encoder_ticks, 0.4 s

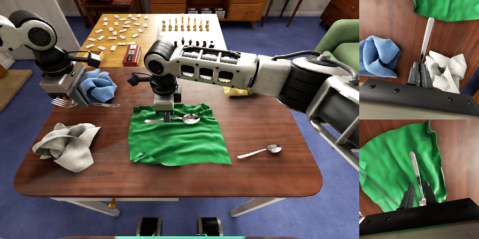R joints 72 5 -86 79 72 -89 -17, 434 41 836, 0 0 -100, 100 0 0, 24. L joints 104 56 -118 102 95 -73 -49, 441 287 891, -1 0 -100, -100 3 1, 6. Torso joints 397. Base. Head 0 54. Camera 113 0 1260, 58 0 -81, 0 -100 0
2865,2108,1067,2948,2862,1039,1857,24,3233,2688,702,3205,3129,1223,1487,6,397,0,0,2048,2048,2666

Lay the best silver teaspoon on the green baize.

2898,2231,1085,3119,2906,1000,1872,24,3234,2688,703,3205,3129,1221,1487,4,396,0,0,2048,2048,2666
